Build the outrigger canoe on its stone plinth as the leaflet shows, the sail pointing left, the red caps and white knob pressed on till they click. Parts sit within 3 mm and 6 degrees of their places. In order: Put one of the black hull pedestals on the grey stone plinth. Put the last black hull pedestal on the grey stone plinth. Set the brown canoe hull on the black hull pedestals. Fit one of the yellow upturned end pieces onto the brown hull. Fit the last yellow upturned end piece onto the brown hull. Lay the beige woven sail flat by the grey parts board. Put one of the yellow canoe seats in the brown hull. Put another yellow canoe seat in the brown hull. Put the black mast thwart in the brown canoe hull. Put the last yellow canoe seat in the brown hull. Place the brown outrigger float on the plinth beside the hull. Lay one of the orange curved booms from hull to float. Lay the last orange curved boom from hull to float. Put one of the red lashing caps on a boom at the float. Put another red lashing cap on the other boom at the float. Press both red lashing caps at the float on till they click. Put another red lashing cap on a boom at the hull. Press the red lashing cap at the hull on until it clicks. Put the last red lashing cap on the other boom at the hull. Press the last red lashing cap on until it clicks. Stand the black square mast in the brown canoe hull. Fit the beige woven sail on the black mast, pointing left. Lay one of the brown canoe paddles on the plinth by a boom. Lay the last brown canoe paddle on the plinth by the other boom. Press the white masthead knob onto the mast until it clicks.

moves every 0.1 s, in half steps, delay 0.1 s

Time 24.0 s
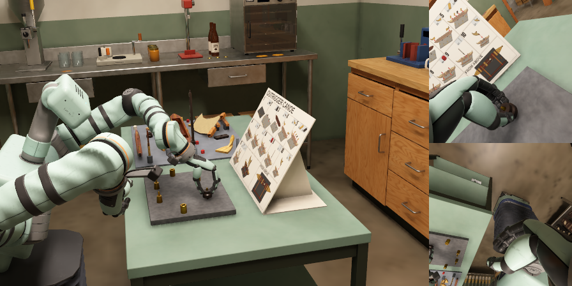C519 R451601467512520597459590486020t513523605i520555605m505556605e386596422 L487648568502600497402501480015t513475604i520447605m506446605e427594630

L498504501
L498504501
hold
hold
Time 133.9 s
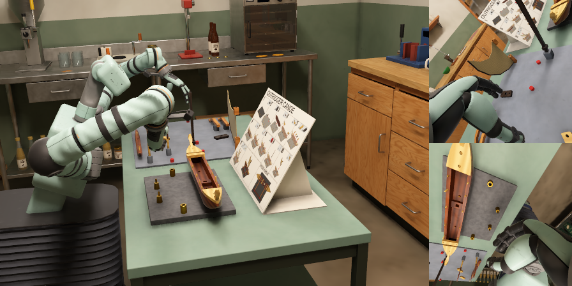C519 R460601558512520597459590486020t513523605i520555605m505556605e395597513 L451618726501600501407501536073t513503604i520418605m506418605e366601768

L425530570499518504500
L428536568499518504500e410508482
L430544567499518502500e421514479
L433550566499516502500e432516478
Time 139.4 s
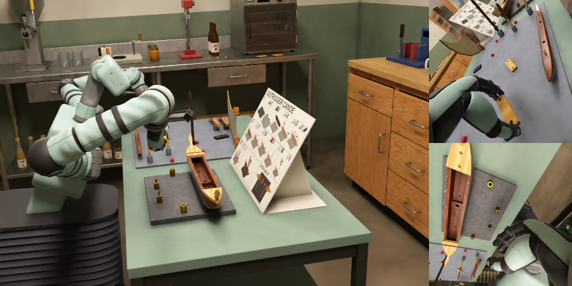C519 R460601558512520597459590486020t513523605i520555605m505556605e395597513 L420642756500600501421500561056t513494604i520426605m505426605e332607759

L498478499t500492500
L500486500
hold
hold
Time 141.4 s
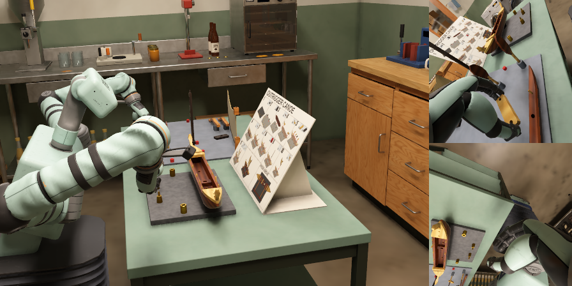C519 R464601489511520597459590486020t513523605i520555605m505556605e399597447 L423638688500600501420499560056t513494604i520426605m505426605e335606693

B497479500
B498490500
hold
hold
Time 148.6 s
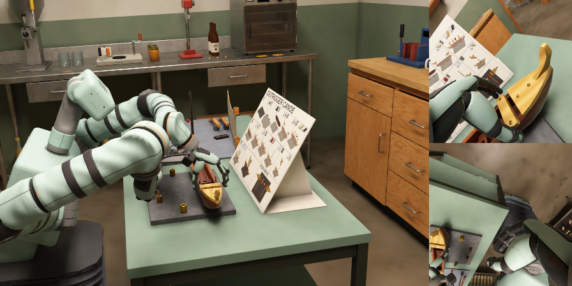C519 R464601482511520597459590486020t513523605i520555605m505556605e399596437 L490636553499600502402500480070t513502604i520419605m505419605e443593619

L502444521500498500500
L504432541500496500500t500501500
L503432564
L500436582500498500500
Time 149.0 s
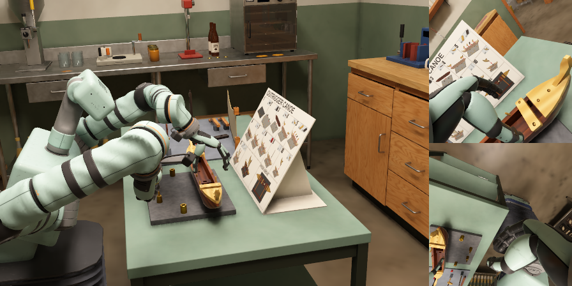C519 R464601482511520597459590486020t513523605i520555605m505556605e399596437 L491624559499600502402500478072t512503604i520418605m505418605e440587622

L496442589500496500500
L493448592
L492454594
L492458596500500500500
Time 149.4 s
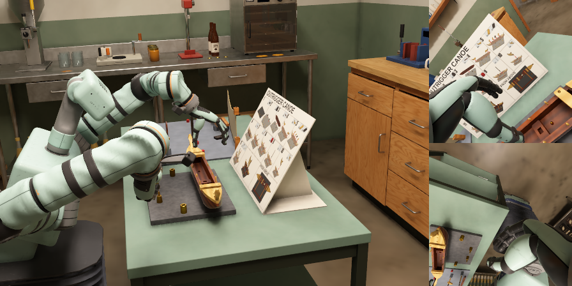C519 R464601482511520597459590486020t513523605i520555605m505556605e399596437 L491612579500600501403500477072t512503604i520418605m505418605e435582637

L490462600
L490464600e474512565
L491464598500502500500
L493466598
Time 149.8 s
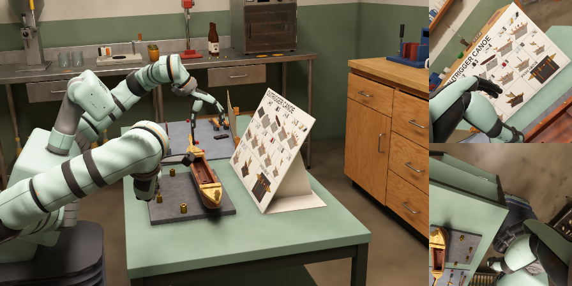C519 R464601482511520597459590486020t513523605i520555605m505556605e400597437 L489605600500600501403500477072t512503604i520418605m505418605e428583653

L494464601
L494468601
L499470600
L507470600502498501500
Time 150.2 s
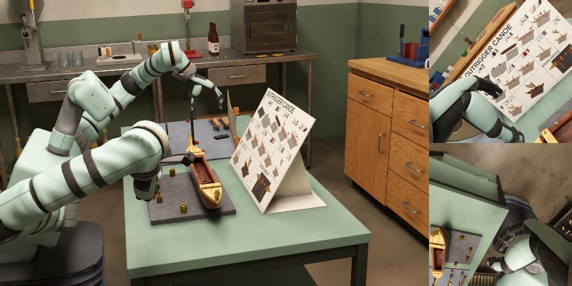C519 R464601482511520597459590486020t513523605i520555605m505556605e400597437 L488597625500600500402500478072t512503604i520418605m505418605e418586668

L514474598502496501500
L518478600500494500500
L515484601500494500500
L509492601501494498500
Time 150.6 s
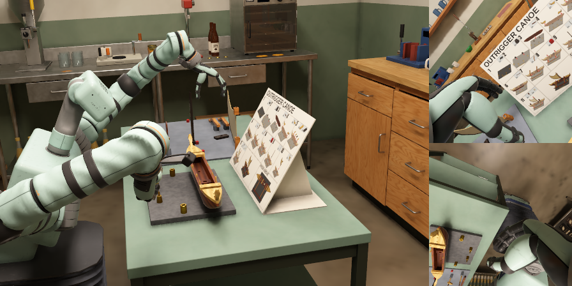C519 R464601482511520597459590486020t513523605i520555605m505556605e400597437 L492593647499600500403499475072t512503604i520418605m505418605e415588673

L496498601501492498500
L484502602500492500500
L475506601502490501500
L473506601501488498500
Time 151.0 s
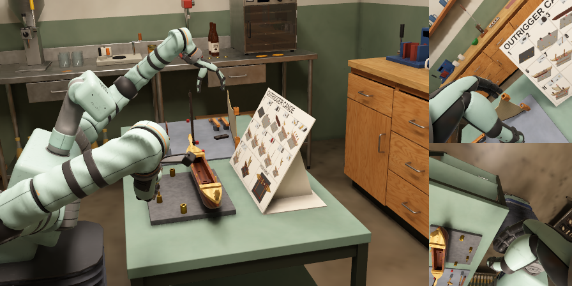C519 R464601482511520597459590486020t513523605i520555605m505556605e400597437 L490593669499600500405499469072t512503604i520418605m505418605e409592679

L476510599501490498500
L478514600502492501500
L483520597502492501500
L489528597500492500500
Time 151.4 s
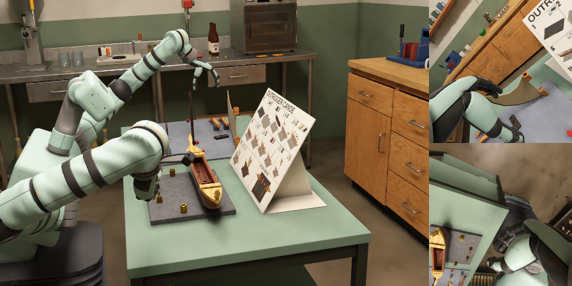C519 R464601482511520597459590486020t513523605i520555605m505556605e400597437 L485596689500600500407500463072t512503604i520418605m505418605e404595683

L499538592500492500500
L512548585500492500500
L522560572502494499500
L530572559502494499500
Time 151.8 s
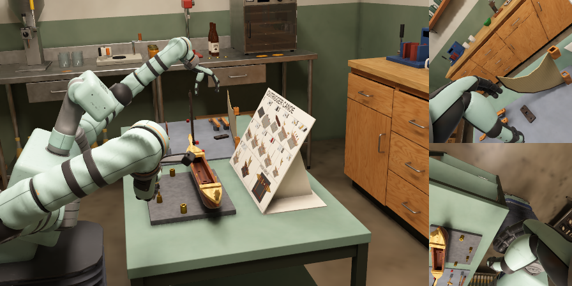C519 R464601482511520597459590486020t513523605i520555605m505556605e400597437 L487606709499600499409499458072t512503604i520418605m505418605e404599685

L533582543502494499500
L533588529501494498500
L530592518501496498500
L524594510
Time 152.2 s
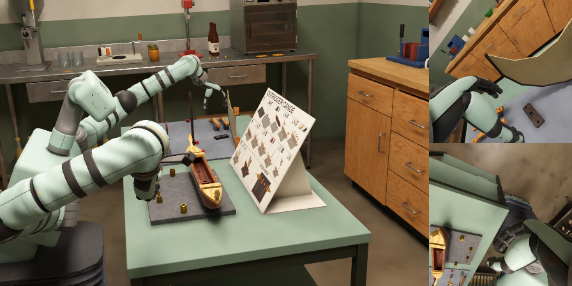C519 R464601482511520597459590486020t513523605i520555605m505556605e400597437 L494625718500600500411499454072t512503604i520418605m505418605e407607686

L518586501500498500500
L511570499
L505550497e504516501
L501532498501500498500
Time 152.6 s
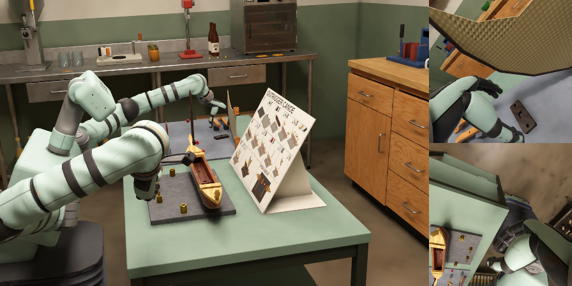C519 R464601482511520597459590486020t513523605i520555605m505556605e400597437 L498643719499600500412499453072t512503604i520418605m505418605e408614687

L498514499
hold
hold
hold
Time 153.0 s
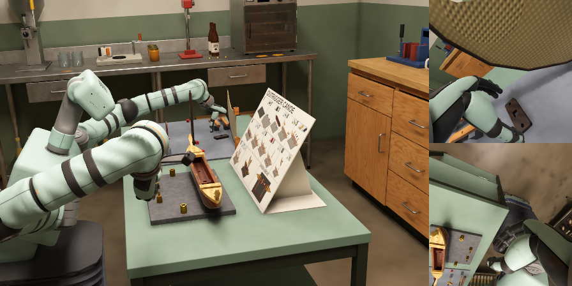C519 R464601482511520597459590486020t513523605i520555605m505556605e399596437 L498647719500600500412500453072t512503604i520418605m505418605e407615688

hold
hold
L497496497
L497496495
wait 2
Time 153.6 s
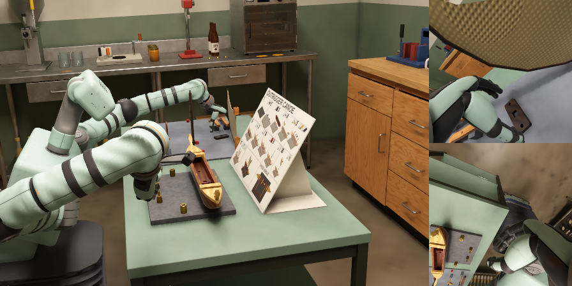C519 R464601482511520597459590486020t513523605i520555605m505556605e399596437 L498647718500600500412500453072t512503604i520418605m505418605e407615688

hold
L496510501
L496524501
L498526499
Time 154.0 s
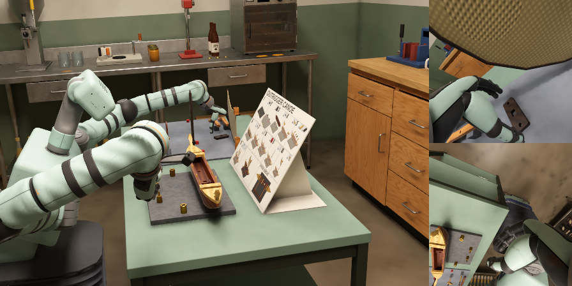C519 R464601482511520597459590486020t513523605i520555605m505556605e399596437 L498649719500600500412500453072t512503604i520418605m505418605e407616688

L498522499
L496516499
L496510499
hold
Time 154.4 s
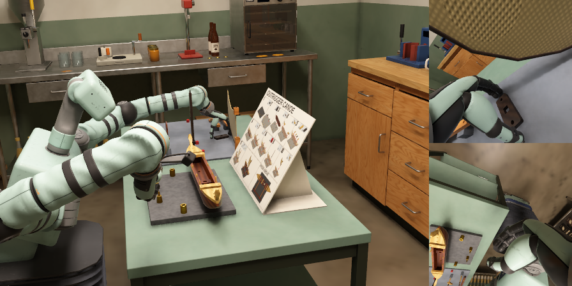C519 R464601482511520597459590486020t513523605i520555605m505556605e399596437 L498654719500600500412500453072t512503604i520418605m505418605e406618689

L498498499
Lt500496500i500503500m500502500
Lt500494500i500506500m500505500
Lt500494500
Lt500494500i500506500m500505500
Lt500494500i500506500m500505500
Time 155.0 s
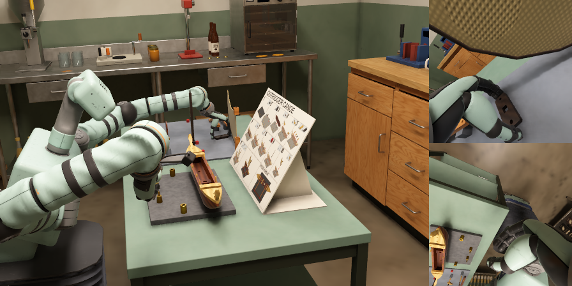C519 R464601482511520597459590486020t513523605i520555605m505556605e399596437 L498654719500600500412500453063t513498604i520423605m505422605e406618689

Lt500494500i500506500m500505500
Lt500499500i501500500m500505500
Lt500497500i500502500m500501500
Lt500492500i500504500m500502499
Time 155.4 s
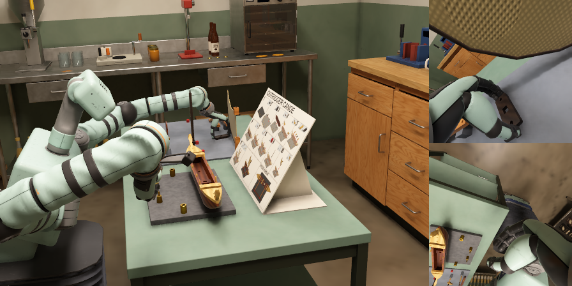C519 R464601482511520597459590486020t513523605i520555605m505556605e399596437 L498654719500600500412500453057t513496604i520426605m505426605e406618689

Lt501487500i499506500m500504499
Lt501487500
L498490499t501487500i500507500m500506500
L498484499
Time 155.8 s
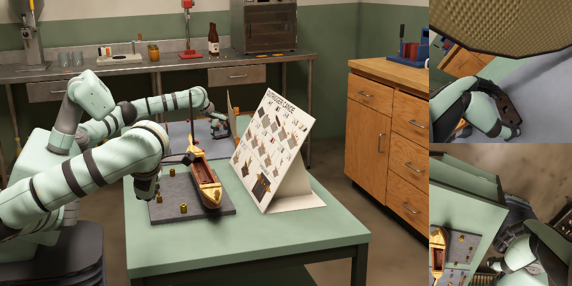C519 R464601482511520597459590486020t513523605i520555605m505556605e399596437 L498654719500600500412500453056t513494604i520426605m505426605e406618689

L498480499
L496476499i499507500
L496476499
L498478499
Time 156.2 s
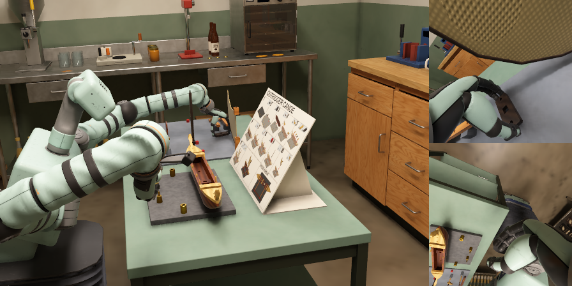C519 R464601482511520597459590486020t513523605i520555605m505556605e399596437 L498651719500600500412500453055t513494605i520427605m506426605e406617688

L498486499
hold
L498496499
hold
L496494501
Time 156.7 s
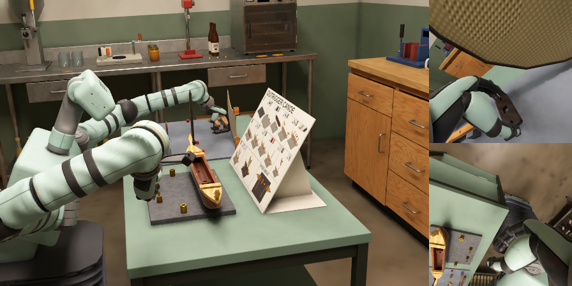C519 R464601482511520597459590486020t513523605i520555605m505556605e399596437 L498648719500600500412500453055t513494605i520427605m506426605e407616688

L486480504t501490499i500506500m500505499
L472462508t501491500m500504500
L448448501500504500500
L426442488500508500500t500491500i499505500m500503500
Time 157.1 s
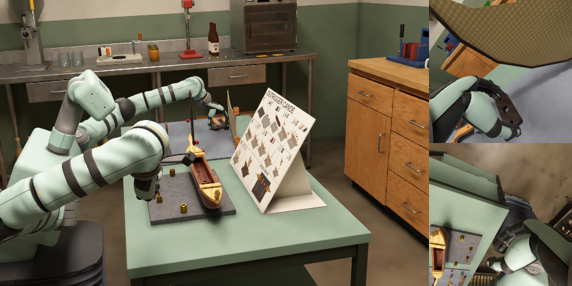C519 R464601482511520597459590486020t513523605i520555605m505556605e399596437 L494643720500600500411500453056t513495604i520427605m506426605e404615689

L416442474498512499500
L415446464498516501500t500492500
L420450455499518502500
L425452446498520501500
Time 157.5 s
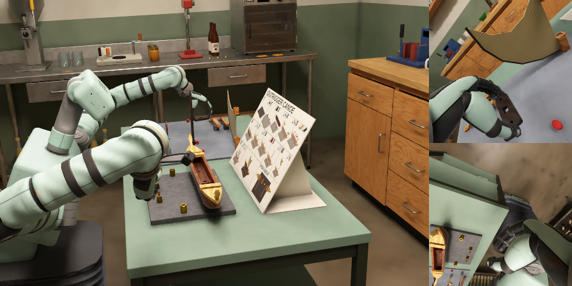C519 R464601482511520597459590486020t513523605i520555605m505556605e399596437 L476631713500600501407501462056t513495604i520427605m506426605e386608693

L429454439498522501500
L433454431498524501500
L442456424498524501500
L450458418498522501500
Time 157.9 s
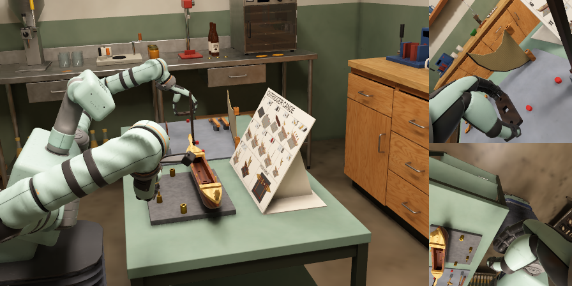C519 R464601482511520597459590486020t513523605i520555605m505556605e400596437 L462622699501600501402501478056t513495604i519427605m506426605e370602692

L457460414499522502500
L463460409498520501500e496502499
L470462407498518501500
L474466406498516501500
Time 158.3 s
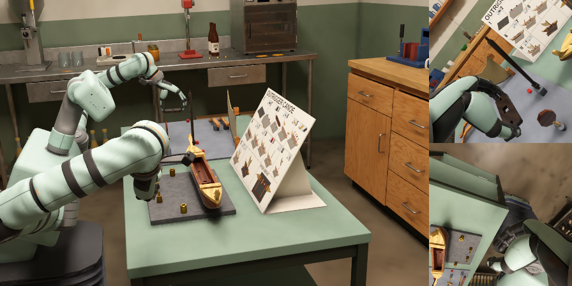C519 R464601482511520597459590486020t513523605i520555605m505556605e400597437 L453613677500600501400501495056t513495604i519427605m506426605e364600691

L477466403498514501500
L480468400498510501500
L487472400498506501500e564498503
L493476400e576494498
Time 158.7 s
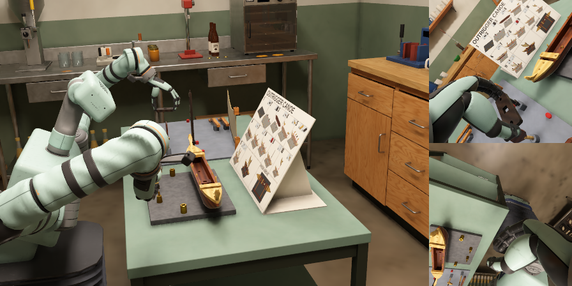C519 R464601482511520597459590486020t513523605i520555605m505556605e400597437 L449607659500600501400500501056t513495604i519427605m506426605e369601692

L498482397
L504490397500498500500
L517504403500494500500
L529518406498492499500
